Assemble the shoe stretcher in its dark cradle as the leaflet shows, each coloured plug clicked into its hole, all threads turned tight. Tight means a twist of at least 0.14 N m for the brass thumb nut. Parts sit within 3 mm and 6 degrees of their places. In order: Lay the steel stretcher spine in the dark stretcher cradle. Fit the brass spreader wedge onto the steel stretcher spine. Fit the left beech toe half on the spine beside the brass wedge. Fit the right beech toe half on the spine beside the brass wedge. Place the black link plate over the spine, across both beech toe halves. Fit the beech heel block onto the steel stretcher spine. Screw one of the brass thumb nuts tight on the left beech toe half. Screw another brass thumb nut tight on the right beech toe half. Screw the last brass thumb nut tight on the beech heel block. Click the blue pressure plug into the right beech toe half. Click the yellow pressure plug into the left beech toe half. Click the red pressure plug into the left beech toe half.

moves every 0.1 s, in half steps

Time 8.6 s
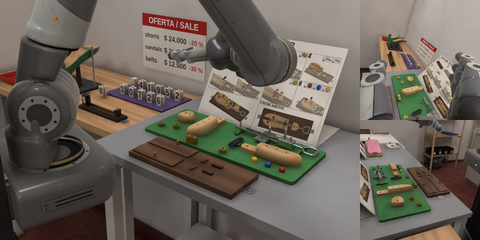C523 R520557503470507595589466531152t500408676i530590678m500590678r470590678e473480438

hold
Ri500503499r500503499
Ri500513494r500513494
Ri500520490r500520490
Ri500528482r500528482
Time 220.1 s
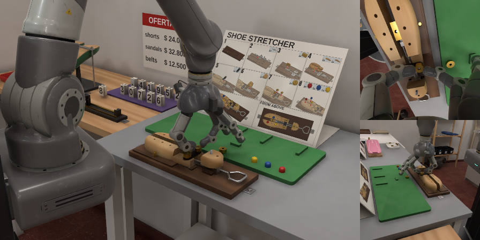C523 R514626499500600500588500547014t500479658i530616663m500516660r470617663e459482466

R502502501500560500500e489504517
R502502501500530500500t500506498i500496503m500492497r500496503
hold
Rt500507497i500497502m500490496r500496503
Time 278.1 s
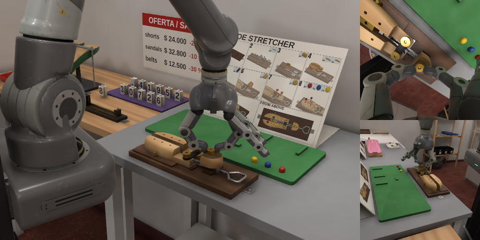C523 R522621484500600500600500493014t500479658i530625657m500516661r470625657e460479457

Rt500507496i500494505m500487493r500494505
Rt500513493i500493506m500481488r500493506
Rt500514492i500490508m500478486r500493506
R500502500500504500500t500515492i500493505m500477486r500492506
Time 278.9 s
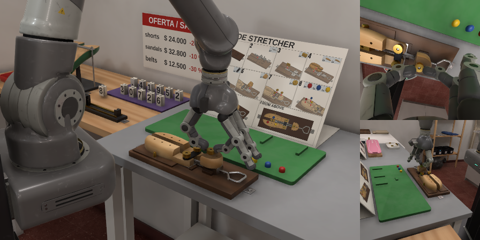C523 R522621484500600500586500449013t500480658i530604672m500516660r470608670e459479458

R501502498500578500500r500493504
R499502497500580500500r500493504
R499502497500580500500
R501502498498580499500i500504497r500495503e489504521
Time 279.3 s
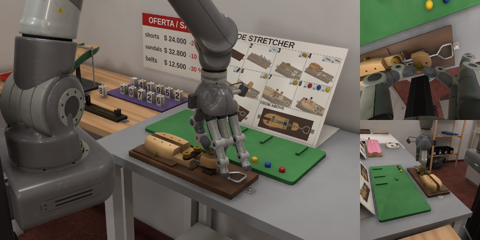C523 R521621484500600500542500409013t500479659i530604673m500515661r470601674e458480460

R503502499498580499500
R501502498500580500500
R499502497500580500500
R499502497500576500500
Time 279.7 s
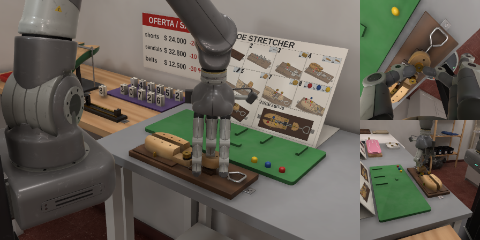C523 R521620484500600500484500401014t500479659i530602674m500515661r470599675e456480464

R501502498500548500500
hold
hold
R501502498498516499500
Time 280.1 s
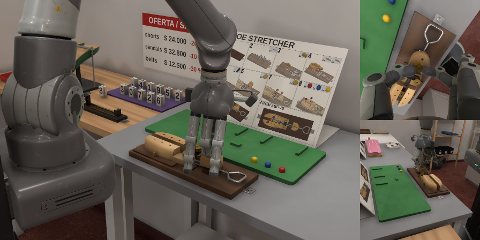C523 R521620484500600500469500405013t500479659i530602674m500515661r470598675e455481465

R501502498498532499500
R501502498500536500500
R498502499500534500500
R498502499500522500500
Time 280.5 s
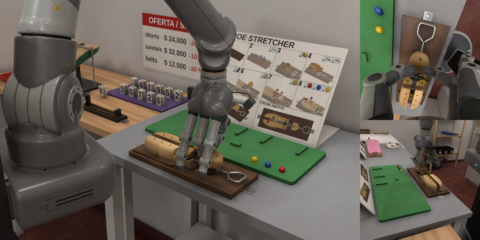C523 R521621484500600500446500416013t500479659i530602674m500515661r470598675e454481467

hold
hold
R500500500500500500500
hold
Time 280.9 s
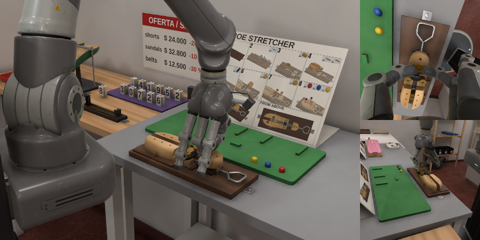C523 R521621484500600500446500416013t500479659i530602674m500515661r470598675e453481467

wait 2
Rt500513492i500506497m500481489
Rt500506497i500502499m500492496
Rt500499500i500499500m500501500
Rt500498500i500497502m500502500
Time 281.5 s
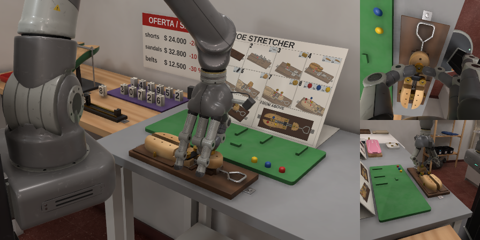C523 R521620484500600500446500416013t500479659i530604673m500515661r470598675e453481467

Rt500496500m500504500
Rt500495500i500499501m500506500r500502499
Rt500497500i500511492r500514492
Rt500499499i500514491r500515491
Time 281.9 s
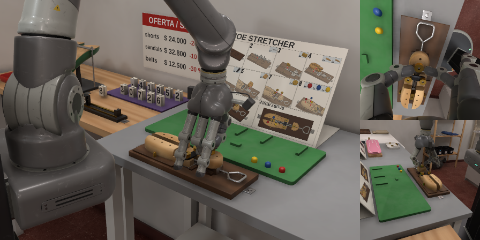C523 R521621484500600500446500416022t500475659i530603674m500520661r470602674e453481467

Rt500501499i500519486r500513491
Ri500512491r500507495
Ri500510492r500513489
R503492499498498499500
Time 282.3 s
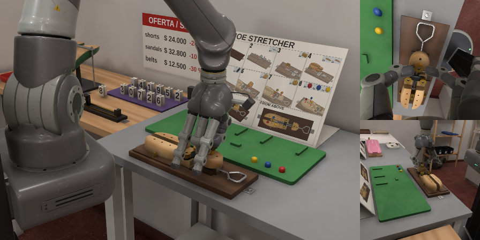C523 R521621484500600500446500416022t500476658i530621661m500521661r470614666e453481467

R506482501498496496500r500510492
R531480507493480489500i500502498r500505496
R563486513486462477500r500505496
R589496520482448465500r500502498
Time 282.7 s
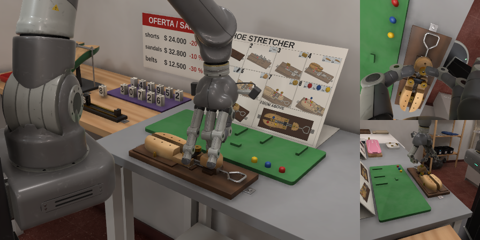C523 R529617486510599495459500409022t500476658i530623658m500521661r470623658e452481468

R599504522481440458500t500503500m500498499
R594516519488444459500t500502499i500502498m500497498
R580528515494452464500t500501500m500498499
R557530507498466473500t500501500i500502498m500497499r500499501
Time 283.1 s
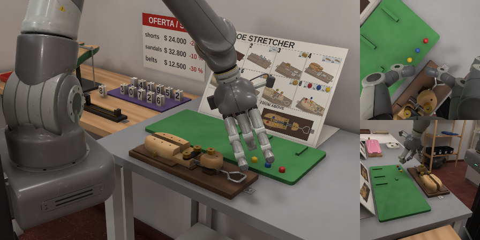C523 R549620490539592497499497400018t500478657i530622659m500519659r470624657e456485476

R531524503499480483500t500504498i500499501m500493497r500494505
R513514501501490491500t500501501i500503497m500500501r500500499
Ri500504496r500501499
R500500500501500498500t500499501i500504496
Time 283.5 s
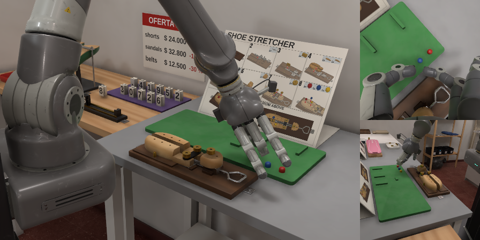C523 R554624491546589501509496400015t500479658i530621660m500517659r470622658e459487477

Ri500505496
hold
R504504498i500504497
R509508496i500501499
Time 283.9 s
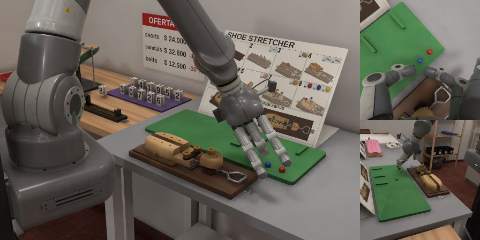C523 R554624491547588501508496400017t500479658i530625656m500519660r470624657e459487478

R519518495
R526528495i500499501
R524536496i500501499
R513538498
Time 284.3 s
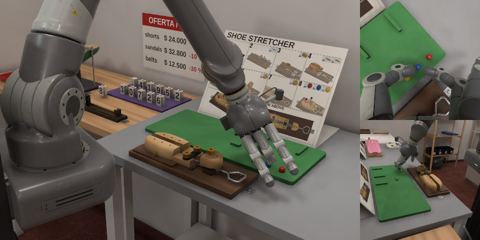C523 R559630490547588500508496400017t500479658i530624658m500519660r470624657e467490480

R503530499501500498500i500501499
R500518500t500503500m500497500
R498510499t500505500m500495500
Rm500495500
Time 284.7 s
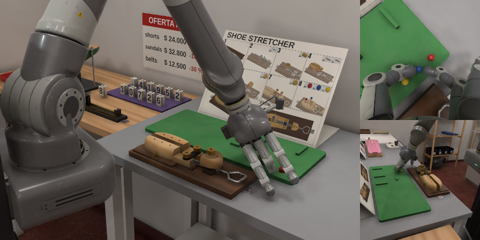C523 R559634490547588501508496400013t500480658i530623658m500517660r470624657e470492482

R500502500t500499500m500495500
Rt500499500m500499500
Rt500501499i500500499m500496498r500498502
Rt500503499i500497502m500496497r500493506
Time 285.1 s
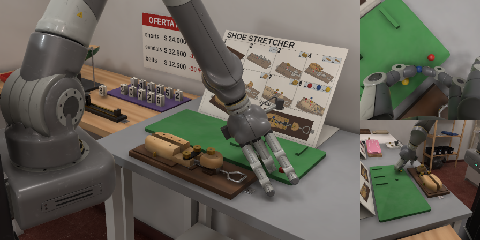C523 R559634490547588501508497400010t500481657i530623659m500514660r470624657e471492482

Ri500496503
Rt500503499i500498502m500496498r500494505
Rr500495504
R500492500i500502498r500495503
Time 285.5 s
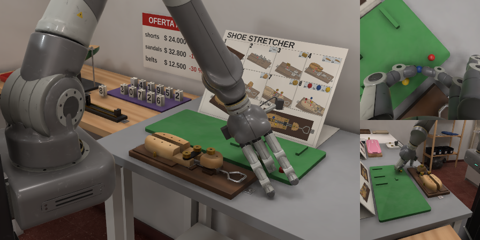C523 R559634490547588501508497400009t500481657i530616665m500514660r470617664e471492482

R500478500i500501499
R500452500t500504499m500496498r500497502
R497428501i500501499m500495498r500495504
R482428506t500505498i500499500m500494497r500493505
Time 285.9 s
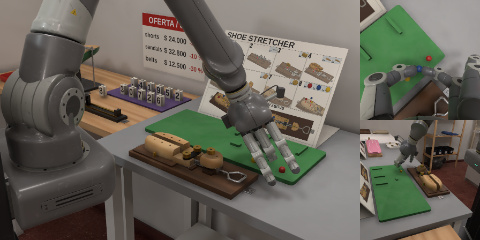C523 R559625490547588501508497400009t500482658i530613667m500514660r470612667e464488478

R467442512i500498501m500493497r500492505e438474478
R459450517t500505497m500492496e437478480
R450466520t500506497i500502499m500491496r500495503e437486491
R439486523i500503498m500490495r500494503e438492501
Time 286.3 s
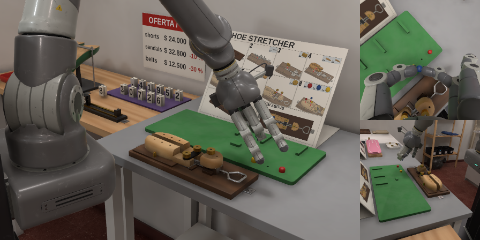C523 R550614493547588501508497400008t500482658i530606671m500514660r470604672e450483473

R435494525i500503498r500494503e439496504
R432498526e439498504
R429500527t500507496i500501499r500495502e437500503
R428502526500502500500e438502501
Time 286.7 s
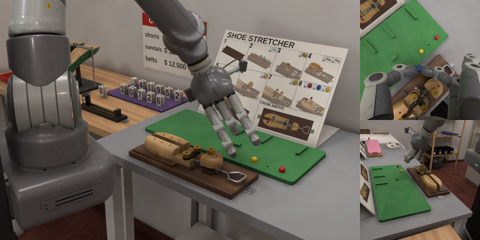C523 R535613499548588501508497400008t500482658i530606671m500513660r470598675e437482473

R427502527e437504499
R424500528e435506495
R423500530e433508494
R412504535e428512495
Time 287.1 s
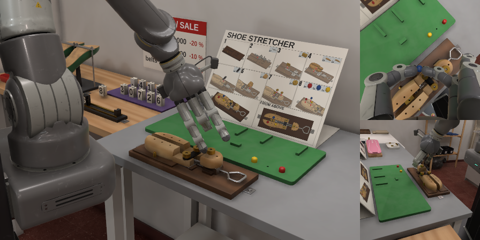C523 R518613505548588501507497400008t500482658i530603673m500513660r470596676e422483472

R406512541e428516498
R416526533e440520505
R432536522e459522512
R458534511499502502500e477516514
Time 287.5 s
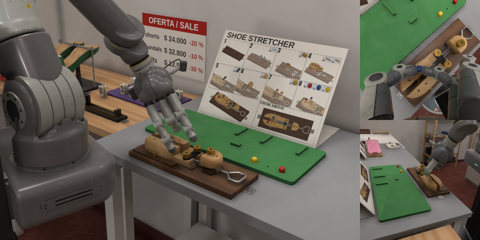C523 R500618511548588500507497400008t500482658i530603673m500513660r470596676e408488473

R478524505
R492512502
Rt500506497m500492496r500498501
Rt500504498m500495498
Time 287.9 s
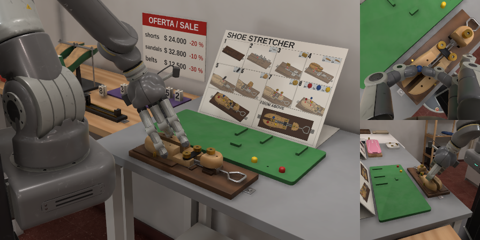C523 R496621512548588500506496400008t500482658i530603673m500513660r470596676e406489474

Rt500503498i500506496r500502499
Ri500507495r500505498
R501500498500498500500i500508495r500506497
R502504497r500505498
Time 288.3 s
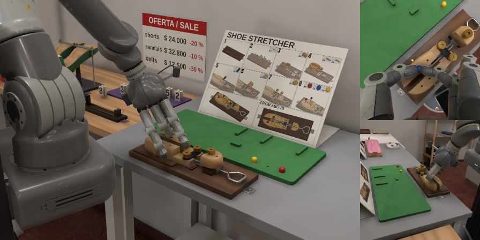C523 R497621512548588500507496400008t500482658i530605672m500514660r470599674e407489474

R502508497
R502512497t500504498i500504497
R501514498i500501499m500494497r500498501
R500498500t500505498i500499500m500492497r500496502
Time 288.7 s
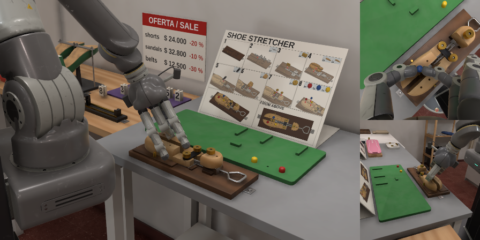C523 R497622512548588500507497400009t500482657i530609669m500514660r470601673e407489475

Rr500496502
Ri500501499r500496502
Rt500506497m500493497r500496501
hold
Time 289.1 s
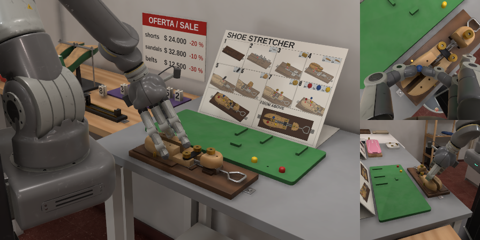C523 R497622512548588500507496400009t500482658i530603673m500513660r470595676e407489475

hold
R499496497t500504498m500496499
R501494498i500507496r500504499
R500496500i500508495m500496498r500505498
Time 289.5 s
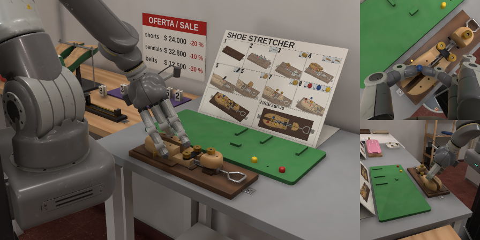C523 R497621512547588500507496400008t500482658i530604673m500514661r470597675e407489474

Rr500506498
hold
hold
Ri500502498r500501499
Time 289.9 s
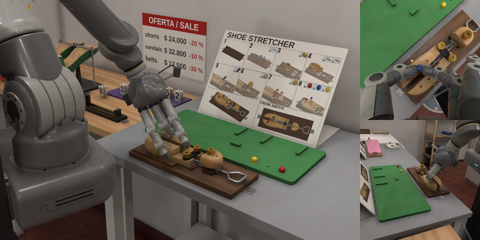C523 R497621512548588500507496400008t500482658i530611668m500514661r470602673e407489474

R497502501
R497504501
hold
R501502498
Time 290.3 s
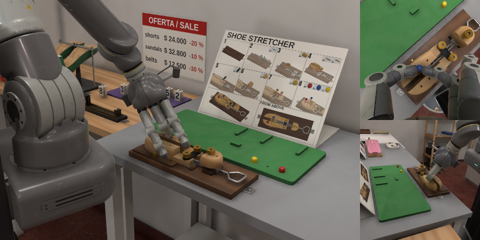C523 R497621512548588500507496400008t500482658i530606671m500514661r470602673e406489474

R501506498
R500512500
R500514500i500505496m500494498r500499501
R500498500t500504498i500504497m500493497r500497502
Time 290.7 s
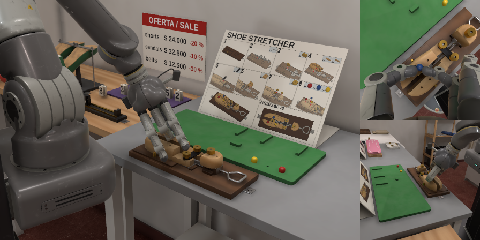C523 R497623512548588500507496400009t500482658i530606672m500514661r470602673e407490476

Ri500503498r500495503
Rt500505498i500503498m500492496r500495502
R500500500i500503498
Rr500497501
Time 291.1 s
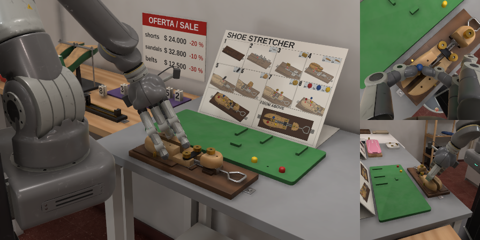C523 R497622512548588500507496400008t500482658i530605672m500514661r470596675e407489475

hold
Rt500503498m500495497
R500496500i500505497r500503499
R501494498i500506496r500505498
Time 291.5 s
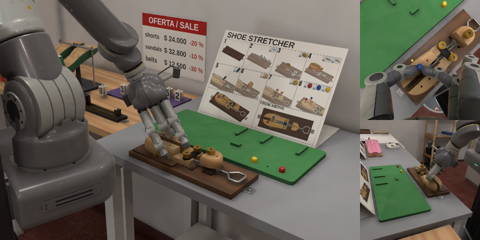C523 R497621512548588500507496400008t500482658i530607671m500514661r470597675e406489475

hold
Rr500504498
R500500500
hold
R498500499
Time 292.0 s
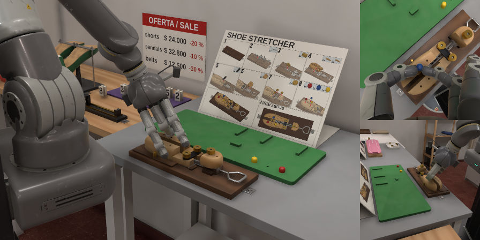C523 R497621512548588500507496400008t500482658i530611668m500514661r470602673e406489474

R494502501500502500500
R494502501
hold
R503502499
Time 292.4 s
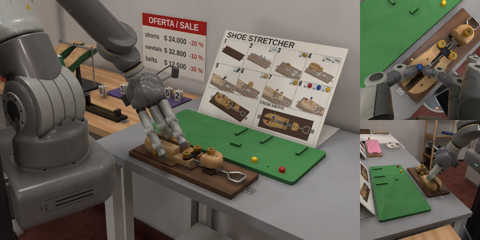C523 R496621512548588500506496400008t500482658i530611668m500514661r470602673e406490474

R502502501
hold
R498498499
R499500497
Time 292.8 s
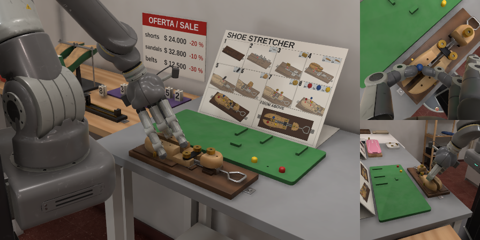C523 R496622512548588500506496400008t500482658i530611668m500514661r470602673e406490475

R501506498
R502510501
R500510500i500501499m500494497
R500512500i500500499m500493497r500499500
